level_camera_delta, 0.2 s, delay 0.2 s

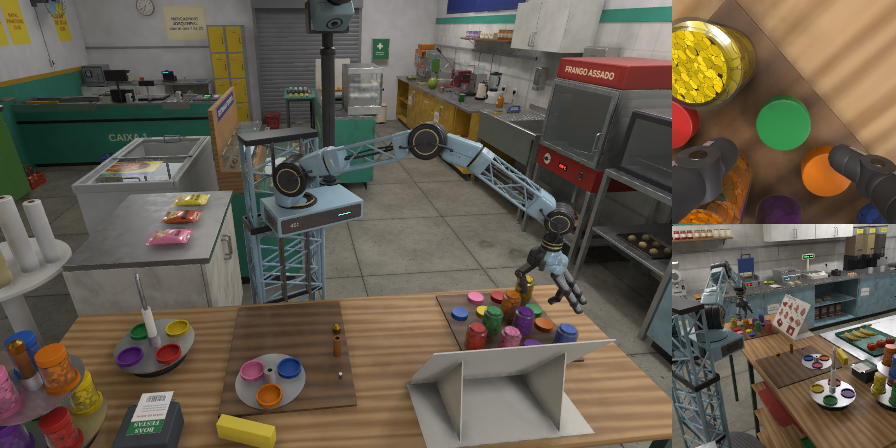R 674 806 1085, 0 100 0, 75 1 -66, 66, tips 0 -46 176, 30 124 157, 0 44 179, -30 125 157. Base. Camera 899, 0 45 89, 100 0 0

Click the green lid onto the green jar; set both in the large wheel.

R500554501500500500501t500500500i500499500m500500500r500500500 B500500500
